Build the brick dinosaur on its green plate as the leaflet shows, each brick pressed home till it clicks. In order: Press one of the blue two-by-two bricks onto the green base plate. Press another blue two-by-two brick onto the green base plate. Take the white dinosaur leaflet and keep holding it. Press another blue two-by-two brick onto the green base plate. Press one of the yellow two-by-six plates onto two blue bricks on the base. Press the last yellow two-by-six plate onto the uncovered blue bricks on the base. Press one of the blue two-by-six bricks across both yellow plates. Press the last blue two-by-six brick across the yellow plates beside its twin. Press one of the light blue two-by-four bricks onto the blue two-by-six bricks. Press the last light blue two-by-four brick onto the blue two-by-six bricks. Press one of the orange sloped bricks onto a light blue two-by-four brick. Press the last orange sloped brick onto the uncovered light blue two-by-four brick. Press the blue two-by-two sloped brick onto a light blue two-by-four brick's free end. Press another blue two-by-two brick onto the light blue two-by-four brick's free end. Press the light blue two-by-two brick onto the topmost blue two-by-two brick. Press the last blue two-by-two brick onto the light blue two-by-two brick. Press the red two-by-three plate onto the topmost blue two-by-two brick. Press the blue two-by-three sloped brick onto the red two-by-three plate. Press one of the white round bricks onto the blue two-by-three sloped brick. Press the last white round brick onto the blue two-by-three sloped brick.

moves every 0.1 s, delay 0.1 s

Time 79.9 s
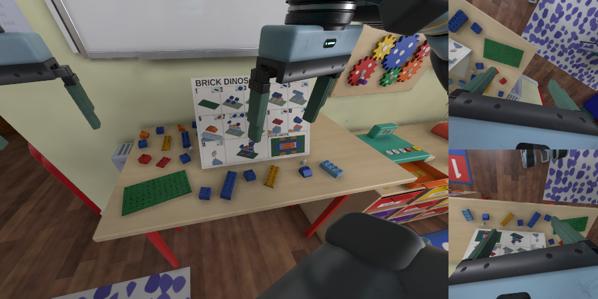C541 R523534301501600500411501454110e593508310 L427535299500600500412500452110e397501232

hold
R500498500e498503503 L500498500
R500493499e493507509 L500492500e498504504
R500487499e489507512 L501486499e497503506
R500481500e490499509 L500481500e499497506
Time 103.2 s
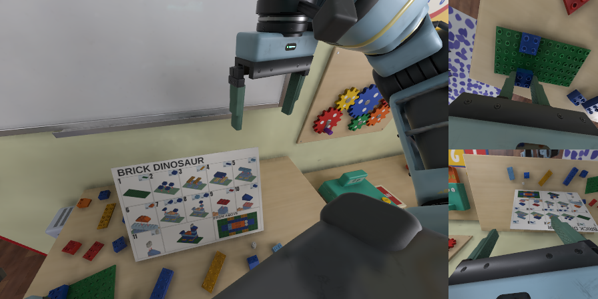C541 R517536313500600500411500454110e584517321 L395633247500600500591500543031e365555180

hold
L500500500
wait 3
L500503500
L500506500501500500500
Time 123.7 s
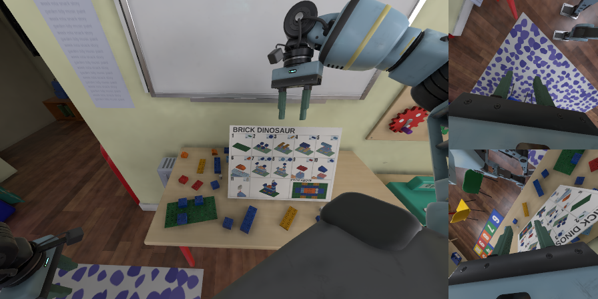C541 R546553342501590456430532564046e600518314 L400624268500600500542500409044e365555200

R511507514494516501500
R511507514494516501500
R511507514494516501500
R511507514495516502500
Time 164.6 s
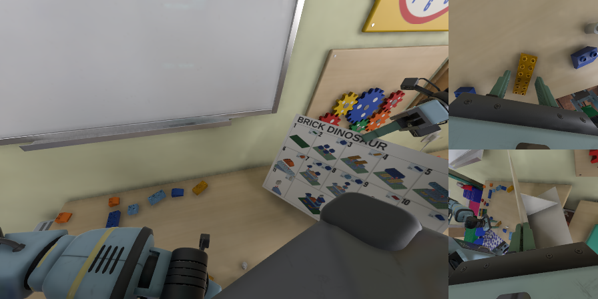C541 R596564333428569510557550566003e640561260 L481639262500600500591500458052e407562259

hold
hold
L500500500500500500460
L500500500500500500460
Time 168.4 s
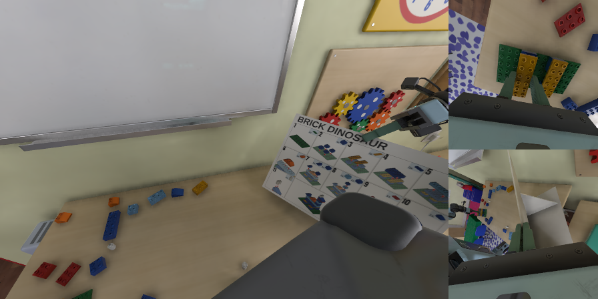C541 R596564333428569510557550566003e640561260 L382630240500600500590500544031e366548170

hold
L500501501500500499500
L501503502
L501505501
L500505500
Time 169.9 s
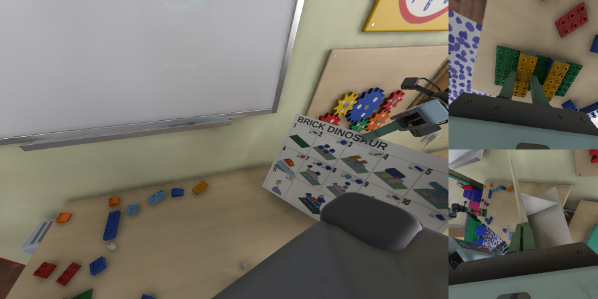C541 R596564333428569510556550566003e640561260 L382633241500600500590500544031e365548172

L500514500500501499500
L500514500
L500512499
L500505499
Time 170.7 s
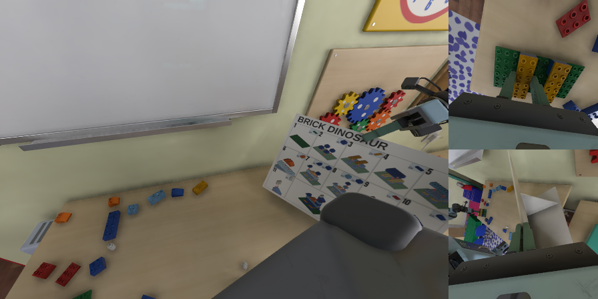C541 R596564333428569510557550566003e640561260 L382634241501600500590499543031e365548172

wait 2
L500501500
L501502500
L500502500
L500501500
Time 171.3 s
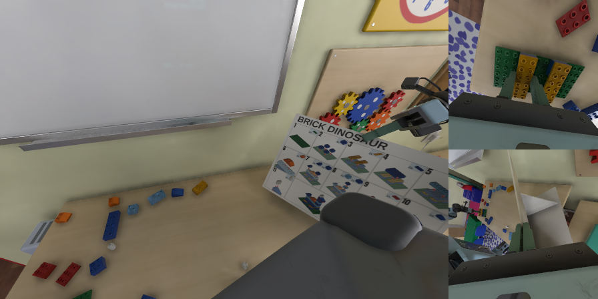C541 R596564333428569510556550566003e640561260 L382634241501600500590499543031e365548172

hold
hold
hold
L500500500500500500513
hold
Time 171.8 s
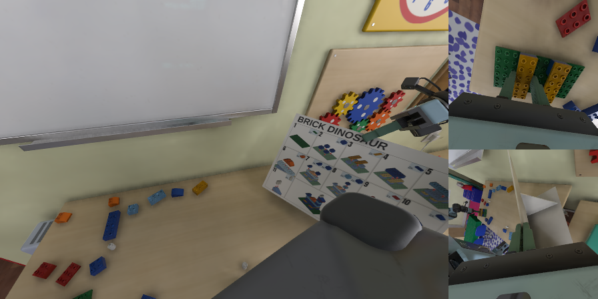C541 R596564333428569510557550566003e640561260 L382634241501600500590499543031e365548173

hold
hold
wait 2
L500490503
L502481508
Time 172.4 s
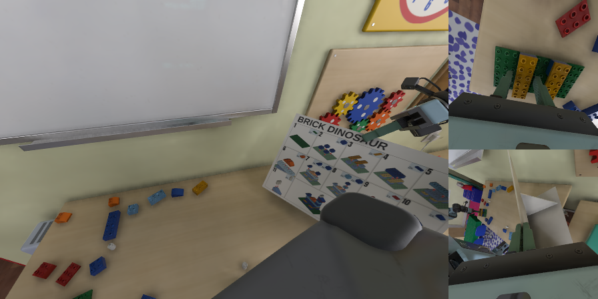C541 R596564333428569510557550566003e640561260 L382634241501600500590499543044e365548173

L505482521500501500500
L507489533500502500508
L509496545500503500500e496492549
L511500551500503500500
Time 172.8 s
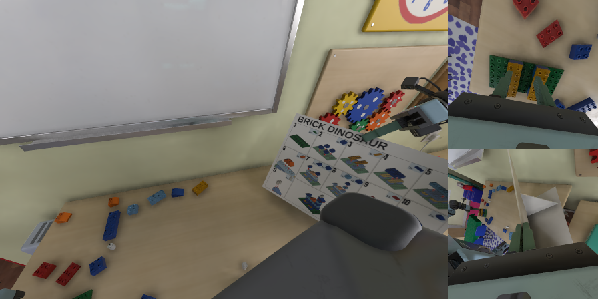C541 R596564333428569510557550566003e640561260 L384627252501600500591499541052e364546180

L512501554500503500500
L512501554500503500500
L511502554500503500500
L511503553500503500500
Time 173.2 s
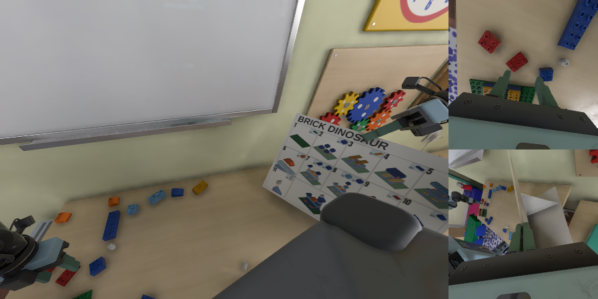C541 R596564333428569510557550566003e640561260 L390627275501600500593500537052e366544204

L512503553501503500500
L511503552501503501500e521504546
L510503545e522504542
L508502537501502500500e519504532
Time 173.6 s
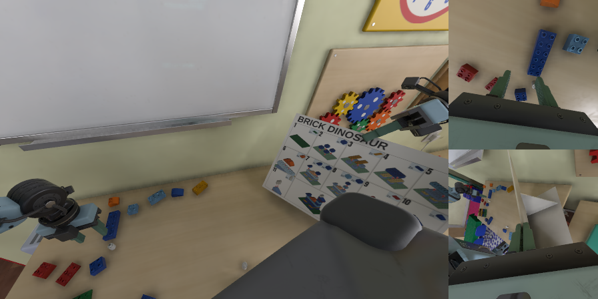C541 R596564333428569510556550566003e640562260 L394629297500600499594500533052e373547226

L505502524
L502501514501501500500
L500500506
L500500502
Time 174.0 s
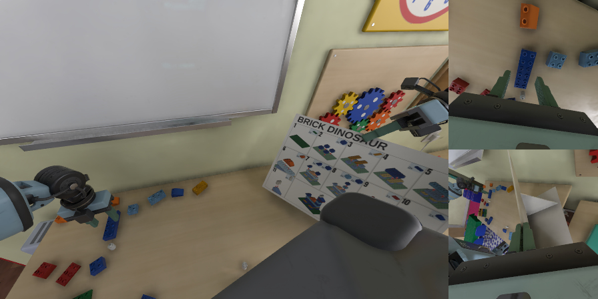C541 R596564333428569510557550566003e640561260 L396630307500600500595500531052e380548236

hold
hold
hold
L499510501
L499519502500499500500
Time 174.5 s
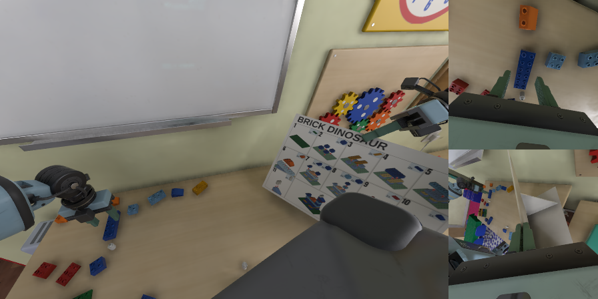C541 R596564333428569510557550566003e640561260 L396630307500600500595500531052e380549237

L500521501
L500515500
L500508499
hold
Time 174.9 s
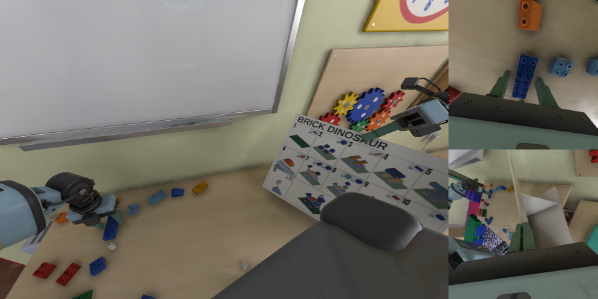C541 R596564333428569510557550566003e640561260 L396638308500600500595500532052e381553238

L500500500
L500500500500500500460
L500500500500500500460
L500500500500500500460
L500500500500500500469
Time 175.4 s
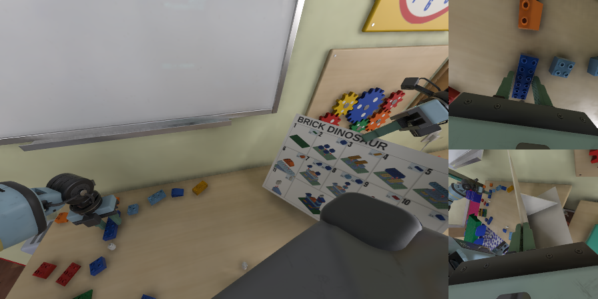C541 R596564333428569510557550566003e640561260 L396638308500600500595500532031e381553238

hold
hold
L499489500
L498479499500499500500
L493477495500495500500
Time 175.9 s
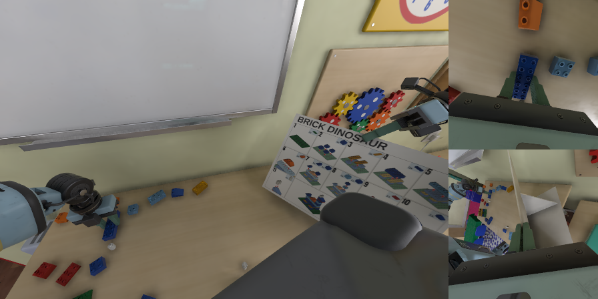C541 R596564333428569510557550566003e640561260 L396636308500600500595500532031e381553238

L488482490499490500500
L482487487499486500500
L478494485500483500500
L476498483500482500500
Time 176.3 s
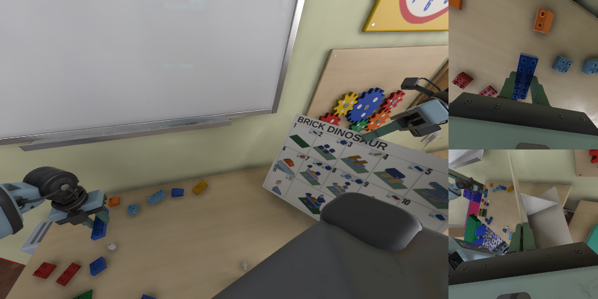C541 R596564333428569510556550566003e640561260 L391628304500600500590500544031e377548233

L475498483500482500500
L476498483500482500500
L476498482499482500500e492495484
L476498482499482500500
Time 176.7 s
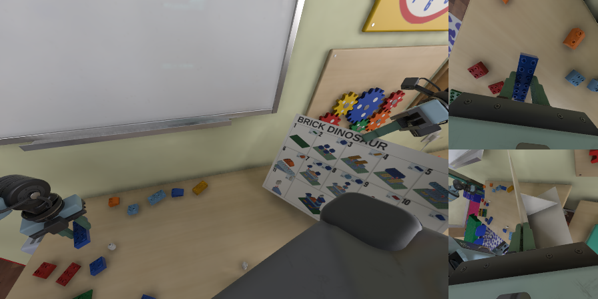C541 R596564333428569510556550566003e640561260 L381627297500600500574500567031e373547225

L476498483500482501500
L476499483500482501500
L476498483500482500500
L476498483500482500500
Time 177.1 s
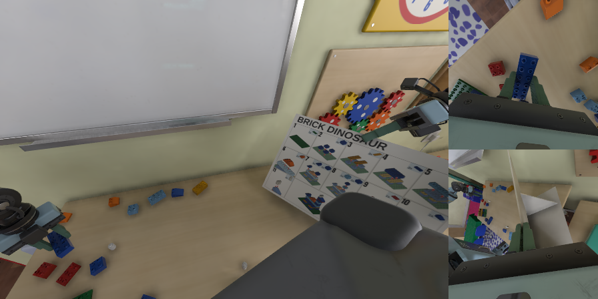C541 R596564333428569510556550566003e640562260 L371626289500600500554500584031e369546217

L476498483500482500500
L476499482500482500500
L476499482500482500500
L476498483499482500500
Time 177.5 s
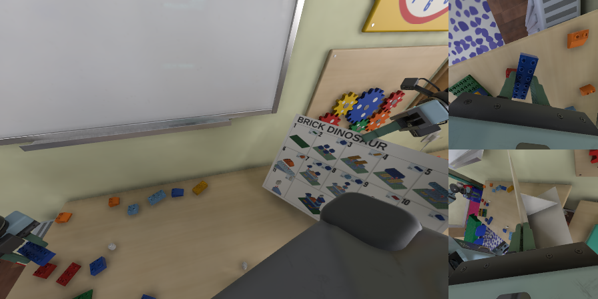C541 R596564333428569510557550566003e640561260 L360626282500600500529500596031e367546209

L476498483499482500500
L476498483500482500500
L476498483500482501500e498496486
L476498483500482501500
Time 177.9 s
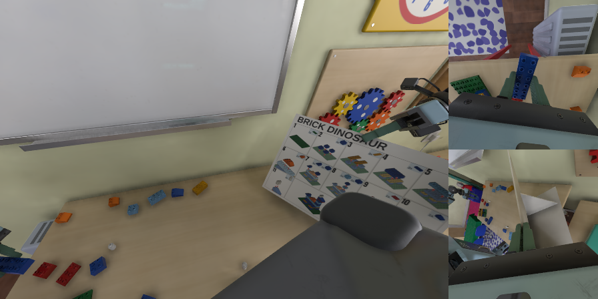C541 R596564333428569510557550566003e640561260 L350625274500600500502500600031e365546203

L475498483500482500500
L476499483500483500500
L477499483500483500500
L480498486500485500500
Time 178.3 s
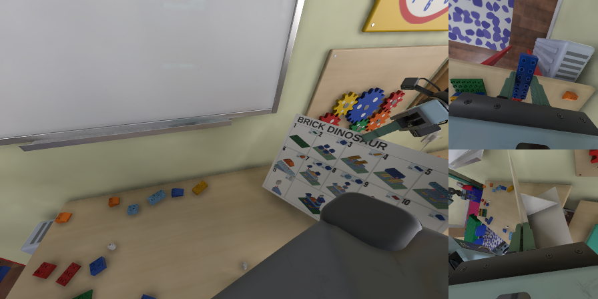C541 R596564333428569510557550566003e640561260 L339624267500600500475500597031e365545198

L484498489500488500500
L490499492500492500500
L494500495500496500500
L497500498500498501500
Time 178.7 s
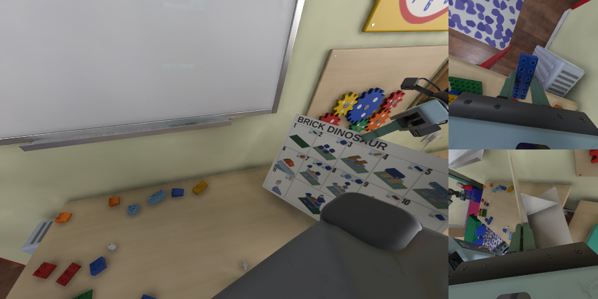C541 R596564333428569510557550566003e640561260 L333624262500600500458500591031e364546196

hold
L500500501500500500500
L500500500
hold
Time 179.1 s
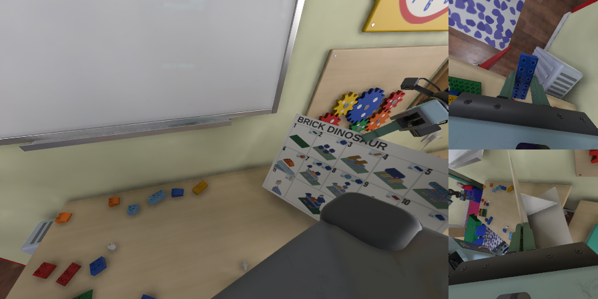C541 R596564333428569510557550566003e640561260 L332624261500600500456500590031e364546195

B497497500
B492492500
B487485500
B482479500
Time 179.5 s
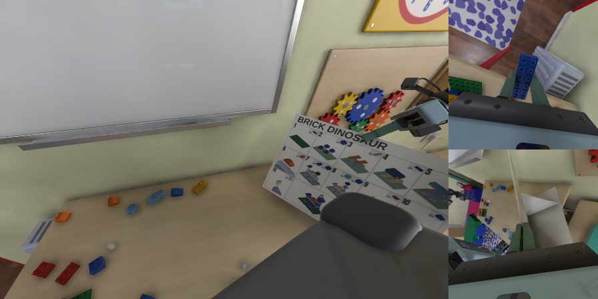C541 R596564333428569510557550566003e641561259 L332624261500600500456500590031e365546195

B477474500
B473471500
B470468500
B469465500
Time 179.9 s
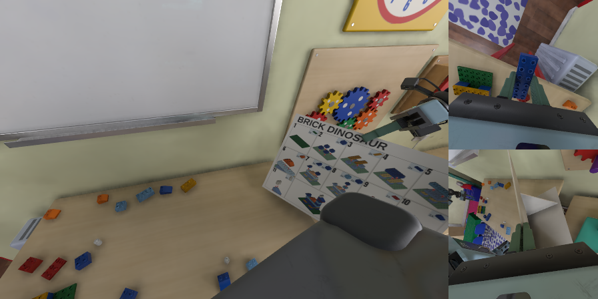C541 R596564333428569510557550566003e640561259 L332624261500600500456500590031e364546195

B468464500
B468465500
B469466500
B472469500
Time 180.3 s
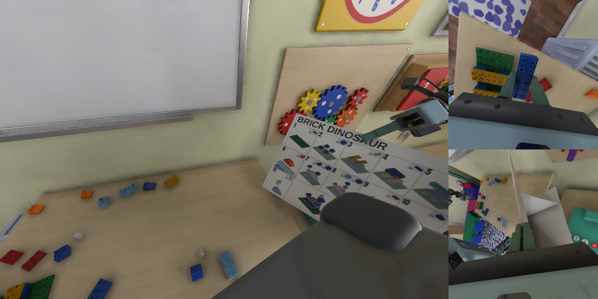C541 R596564333428569510557550566003e642561259 L332624261500600500456500590031e367546195

B475472500
B479476500
B483481500
B488488500
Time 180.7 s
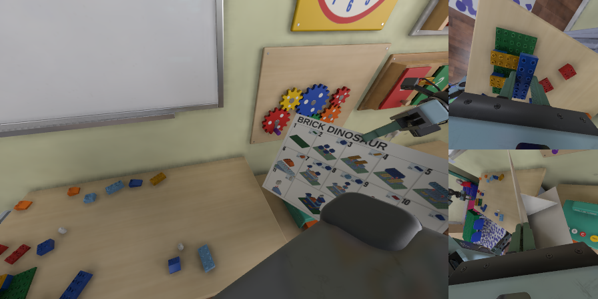C541 R596564333428569510556550566003e639561260 L332623261500600500456500590031e364546195

B494494500
hold
hold
hold
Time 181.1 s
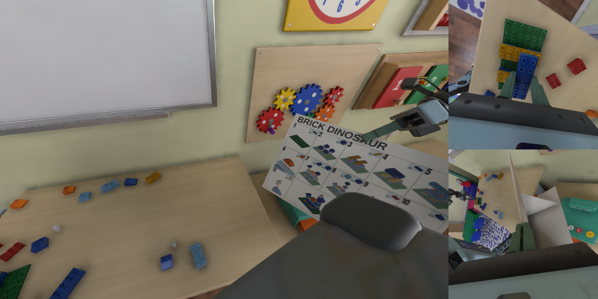C541 R596564333428569510556550566003e640562260 L332624261500600500456500590031e364546195

hold
hold
L500504501
L500508501
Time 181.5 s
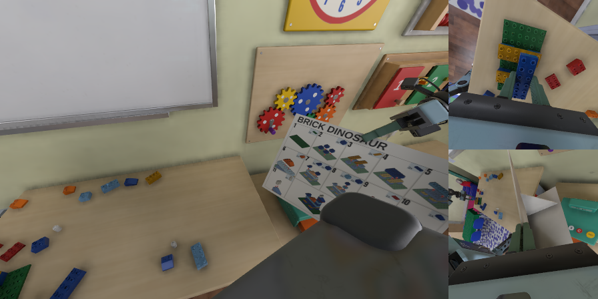C541 R596564333428569510556550566003e640561260 L332624261500600500456500590031e364546195

L500506501
L500502500
hold
hold
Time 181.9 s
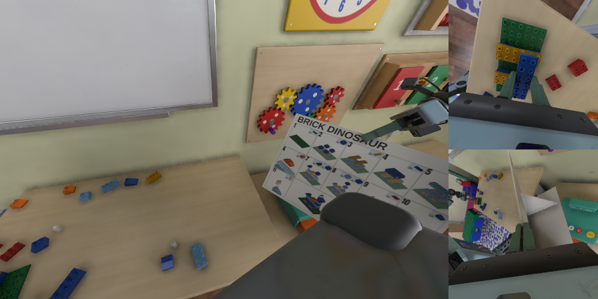C541 R596564333428569510556550566003e640561260 L332626262500600500456500590031e364547196

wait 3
L499504499
L498507498501500500500
L499507498
L500505499
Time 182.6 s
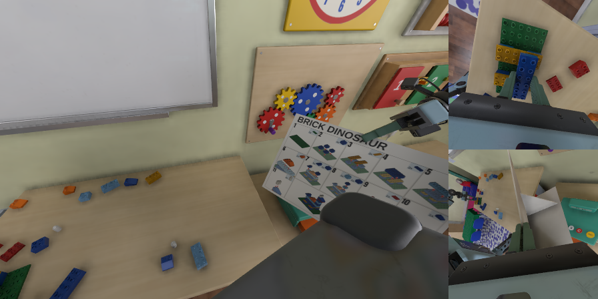C541 R596564333428569510557550566003e640561260 L331627261500600501456500590031e364547196

L500505500
L500504500
L500503500
L500503500
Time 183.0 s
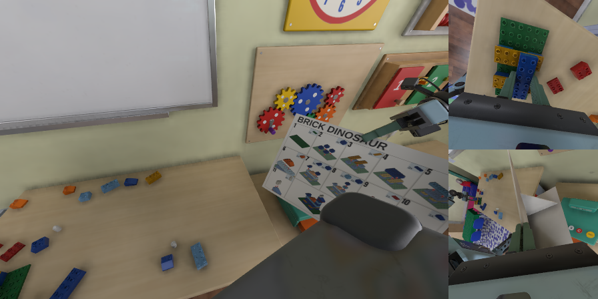C541 R596564333428569510557550566003e640561260 L331629261500600501456499590031e364548196

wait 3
L500507500
L500511500
L500514500
L500516500
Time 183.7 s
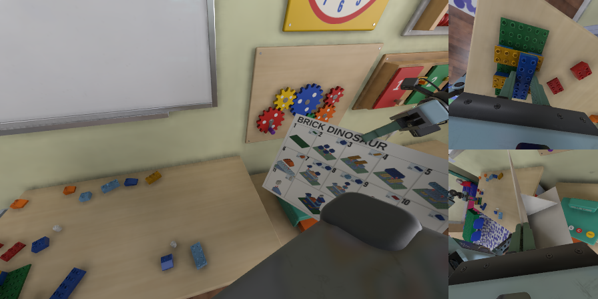C541 R596564333428569510556550566003e639562260 L331630262499600501456499590031e364549197

L500514500
L500513500
L500508500
L500502500
L500501500
